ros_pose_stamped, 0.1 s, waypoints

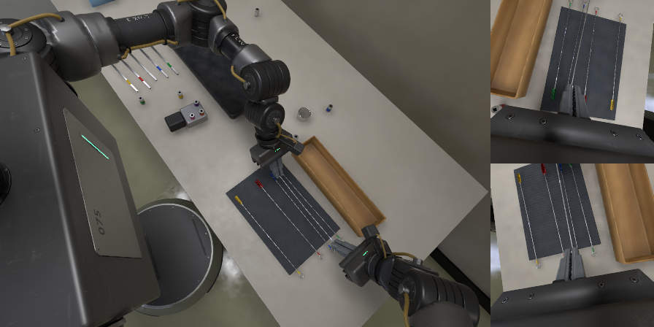R 547 -248 88, -12 47 -88, 97 23 0, 2. L 490 -4 88, 11 -47 -88, -97 -23 0, 3. Base. Camera 268 -176 790, 19 31 -93, 91 -40 6
right_pose: {position: {x: 0.5474, y: -0.2483, z: 0.0881}, orientation: {x: -0.600, y: -0.760, z: -0.153, w: 0.197}}
right_gripper: {position: 0.0020}
left_pose: {position: {x: 0.4903, y: -0.0037, z: 0.0880}, orientation: {x: 0.760, y: -0.600, z: 0.195, w: 0.155}}
left_gripper: {position: 0.0026}
base: {forward: 0.0000, left: 0.0000, turn_left: 0.000}

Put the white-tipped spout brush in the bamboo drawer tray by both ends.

right_pose: {position: {x: 0.6238, y: -0.2317, z: 0.0874}, orientation: {x: -0.598, y: -0.763, z: -0.150, w: 0.195}}
right_gripper: {position: 0.0000}
left_pose: {position: {x: 0.5702, y: 0.0136, z: 0.0875}, orientation: {x: 0.764, y: -0.595, z: 0.198, w: 0.154}}
left_gripper: {position: 0.0001}
